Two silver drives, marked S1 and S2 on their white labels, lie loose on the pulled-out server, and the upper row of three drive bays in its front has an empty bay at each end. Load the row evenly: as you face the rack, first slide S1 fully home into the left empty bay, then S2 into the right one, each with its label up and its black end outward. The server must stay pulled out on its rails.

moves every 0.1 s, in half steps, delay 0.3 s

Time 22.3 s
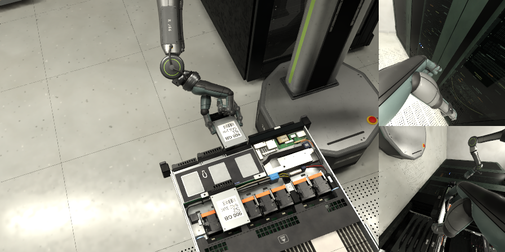C558 R515744399524557421595503531046t518515648i520604650m507554574r488551567l474549560e483650489 L766711376483560422402486511114t518513647i525376648m505376649r485375645l467377622e733719495

R499494488
R501494489
R502496490
R503496493
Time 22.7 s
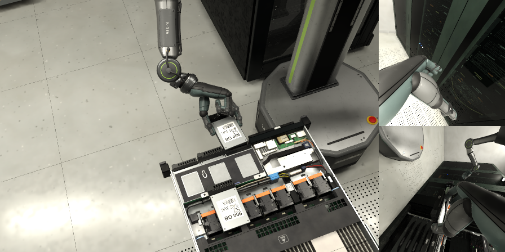C558 R514743398528557423594499534046t519515648i520604650m507554574r488551567l474549560e483651487 L766711376483560422402486511114t518513647i525376648m505376649r485375645l467377622e733719495

R503496493
R503496495
R501496494
R501498494
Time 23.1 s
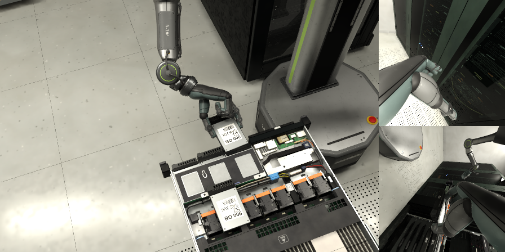C558 R515743396529558423594498534046t519515648i520604650m507554574r488551567l474549560e483652485 L766711376483560422402486511114t518513647i525376648m505376649r485375645l467377622e733719495

R501498494
R503498495
R503502493
R507504490500502500500
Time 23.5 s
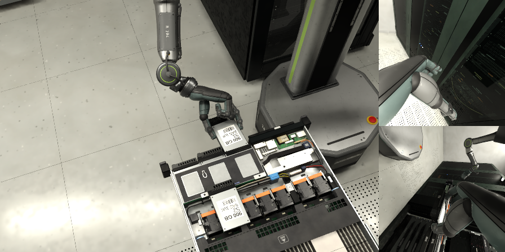C558 R515743395529558423594498534046t520515648i520604650m507554574r488551567l474549560e483652484 L766711376483560422402486511114t518513647i525376648m505376649r485375645l467377622e733719495

R501496503500500500500
hold
hold
hold
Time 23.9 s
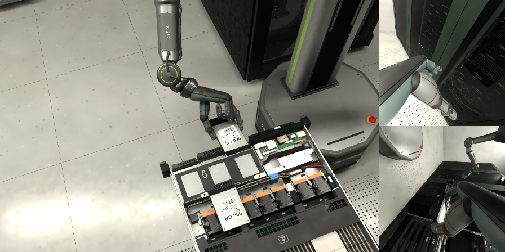C558 R515743394528558423594498533046t521516648i520605650m507554574r488551567l474549560e483653484 L766711377483560421402486511114t518513647i525376648m505376649r485375645l467377622e733719495

hold
R502496501
hold
R499498506
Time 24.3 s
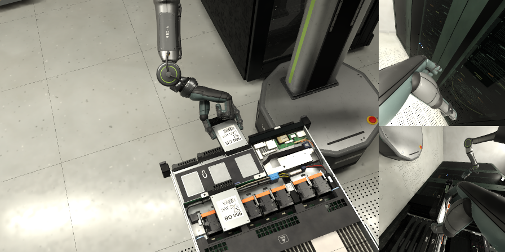C558 R515743395529558424594498534046t520515648i520604650m507554574r488551567l474549560e483652484 L766711376483560422402486511114t518513647i525376648m505376649r485375645l467377622e733719495

R496498513
R494498522
R492496525
R494496522t502536492i501460494
hold
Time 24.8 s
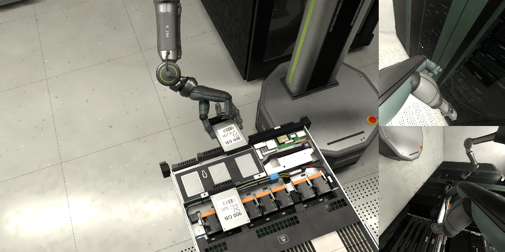C558 R514743395529558424594498534046t520515648i520604650m507554574r488551567l474549560e483652484 L766711376483560422402486511114t518513647i525376648m505376649r485375645l467377622e733719495

hold
hold
hold
hold
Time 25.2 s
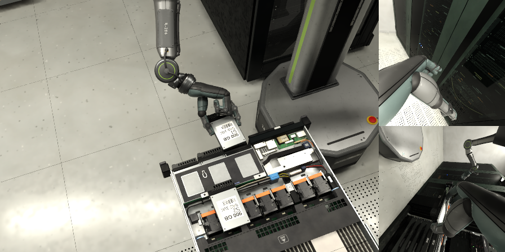C558 R513743398529558424594498534046t521515648i517604650m507554574r488551567l474549560e482651486 L766711377483560422402486511114t518513647i525376648m505376649r485375645l467377622e733719495

R504496502499498502500
R505496498496496503500
R508496497496496505500
R507496494496496505500t500536491
R506496492
R506496492
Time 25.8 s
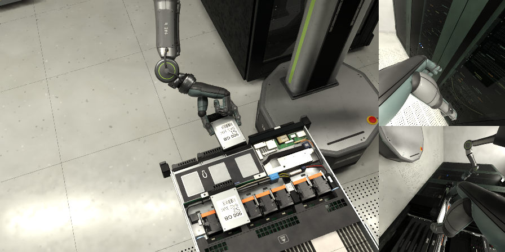C558 R514743398529558424594499535046t521515648i517604650m507554574r488551567l474549560e482651486 L766711376483560422402486511114t518513647i525376648m505376649r485375645l467377622e733719495

R504496491
R503496493t499537492i504460494
R503496493
R503496495
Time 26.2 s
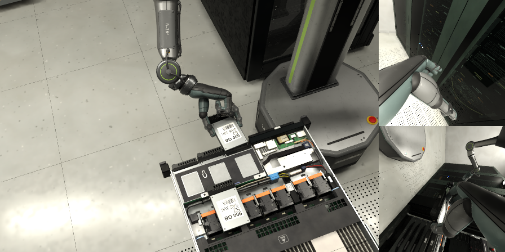C558 R514743397529557423593502536046t521515648i517604650m507554574r488551567l474549560e482651485 L766711376483560422402486511114t518513647i525376648m505376649r485375645l467377622e733719495

R501496494
R501498494
R501498494
R503500495
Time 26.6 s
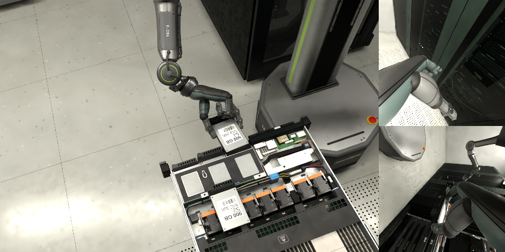C558 R515743395529557423593502536046t519515648i518604650m507554574r488551567l474549560e482651484 L766711376483560422402486511114t518513647i525376648m505376649r485375645l467377622e733719495

R504502495
R507502494500502500500
R510502494500504500500
R510498494500506500500
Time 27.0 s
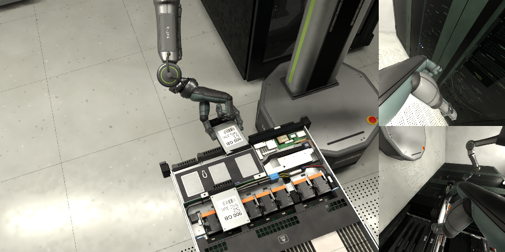C558 R515743394529557423593501537046t519515648i518604650m507554574r488551567l474549560e483652483 L766711376483560422402486511114t518513647i525376648m505376649r485375645l467377622e733719495

R511496492500506500500
R511496492500506500500
R511496490500506500500
R510496489500506500500
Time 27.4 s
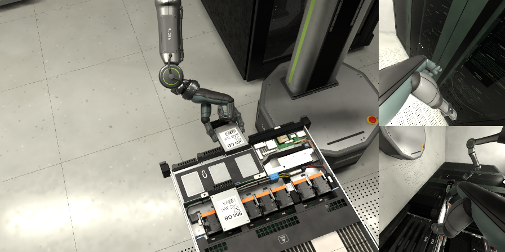C558 R516744392528557423594501535046t519515648i518604650m507554574r488551567l474549560e483654483 L766711376483560422402486511114t518513647i525376648m505376649r485375645l467377622e733719495

R509494491
R506496492
R504496495
hold
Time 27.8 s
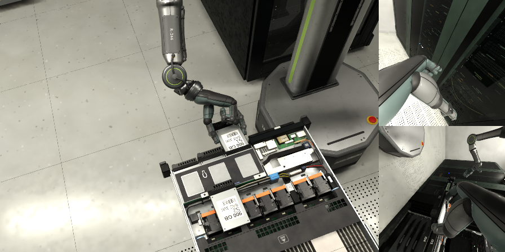C558 R517744390525557422595501532046t519515648i518604650m507554574r488551567l474549560e483654483 L766711376483560422402486511114t518513647i525376648m505376649r485375645l467377622e733719495

hold
hold
Rt500523497i502475499
Rt500504500i500496500
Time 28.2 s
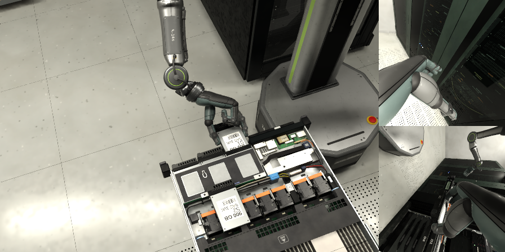C558 R518743389525557422595501531046t519515648i518604650m507554574r488551567l474549560e483655483 L766711376483560422402486511114t518513647i525376648m505376649r485375645l467377622e733719495

Rt500499500i500501500
hold
Ri500501500
Rt499500500
Rt500497499i500504500
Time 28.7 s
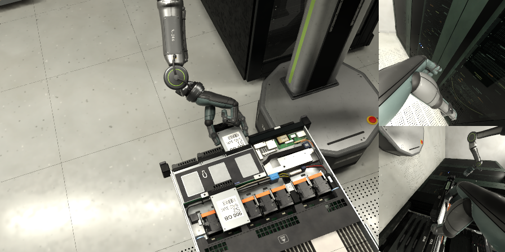C558 R518743389525557422595501531049t519513648i518606650m507554574r488551567l474549560e483655483 L766711376483560422402486511114t518513647i525376648m505376649r485375645l467377622e733719495

Rt500493500i500508500m500498506r500499502l500499502
Rt500491500i500508500m500499507r500497507l501498506
Ri500503500m500500507r500498505l500498505
Rt499497500m500500507r500497505l501498507
Rt499500500i500498499m500499506r500498504
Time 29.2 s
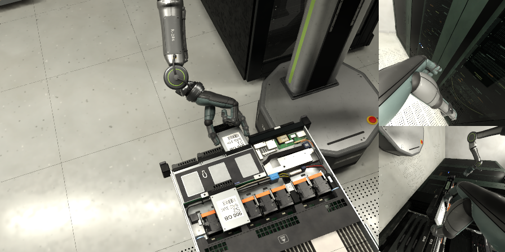C558 R518743389525557422595501531055t519510647i518611650m507553575r488551567l474549561e483654483 L766711376483560422402486511114t518513647i525376648m505376649r485375645l467377622e733719495

R499498506i500498499m500499505l501500504
R495498520i500498499r500500503l500500502
R491498538i500498500
R486498558i500497500m500500501r500501502
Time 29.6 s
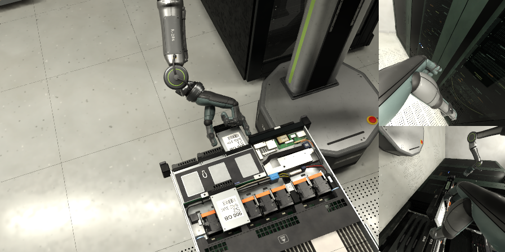C558 R518743389525557422595501531062t518503648i518613650m507552585r488547574l475546569e483654483 L766711376483560422402486511114t518513647i525376648m505376649r485375645l467377622e733719495

R482498571i500497500
R480498575i500497500
R481498573
R483498563
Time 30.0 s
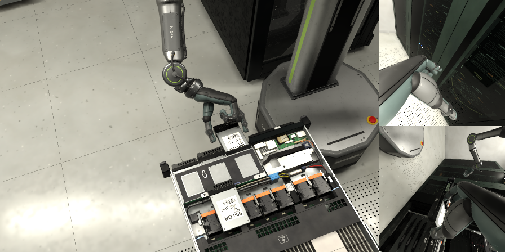C558 R517743394525557422595501531059t518504648i518610649m507552588r488547577l474546570e483652486 L766711376483560422402486511114t518513647i525376648m505376649r485375645l467377622e733719495

R483498550500504500500
R476500533500514500500
R465502517500524500500
R456504508500532500500
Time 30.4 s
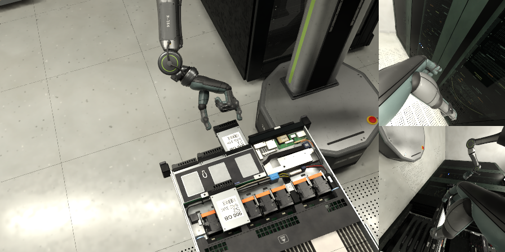C558 R514743405525557422595501531058t518504648i518608649m507552588r488548578l474546571e483648492 L766711377483560422402486511114t518513647i525376648m505376649r485375645l467377622e733719495

R452506504500536500500
R452506504500538500500
R457504497498534499500
R471502486498526499500
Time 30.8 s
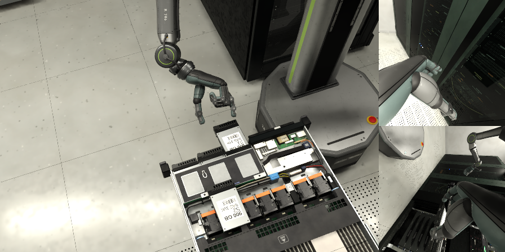C558 R508744408517557420598501521058t518504648i518608649m507552588r488548578l474546571e483646496 L766711376483560422402486511114t518513647i525376648m505376649r485375645l467377622e733719495

R488500474498518499500
R506498465
R519496460
R526494455
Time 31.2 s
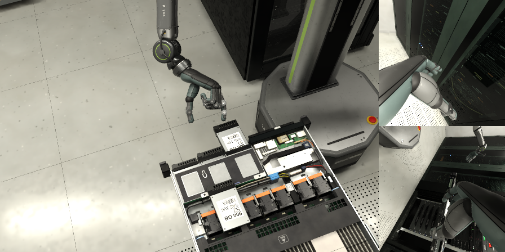C558 R500745408502557418600500502058t518504648i518608649m507552588r488548578l474546571e484646499 L766711377483560421402486511114t518513647i525376648m505376649r485375645l467377622e733719495

R528494451
R526494450i499501500
R522494453
R520494458
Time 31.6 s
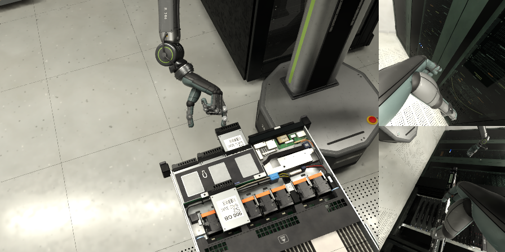C558 R502745402498557418600500498058t518504648i519607649m507552588r488548578l474546571e484648497 L766711377483560421402486511114t518513647i525376648m505376649r485375645l467377622e733719495

R516494466
R513496473
R509496480
hold
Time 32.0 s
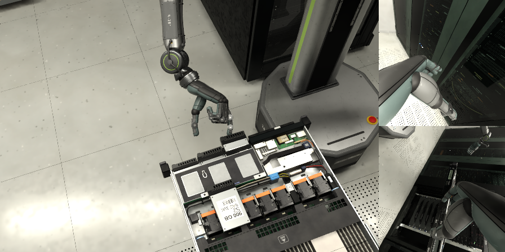C558 R505744394498557418600500498058t518504648i518607649m507552588r488548578l474546571e484650493 L766711376483560422402486511114t518513647i525376648m505376649r485375645l467377622e733719495

hold
R501498498500500500500
hold
hold
